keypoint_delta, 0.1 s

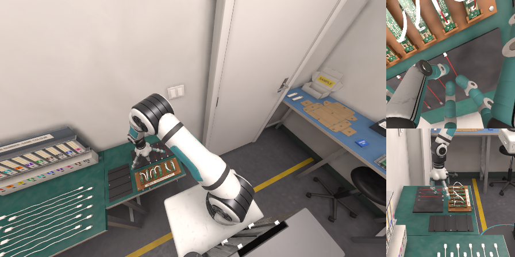R -319 861 446, -1 100 2, -56 -2 83, 19, tips 0 -18 147, 113 -36 129, 10 14 146, -10 14 146, -113 -37 129. Base. Camera 1731, 0 77 63, 100 0 0

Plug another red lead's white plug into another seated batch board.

R498525504498500494505500508t500500500i500500500m500501500r500500500l500500500 B500500500
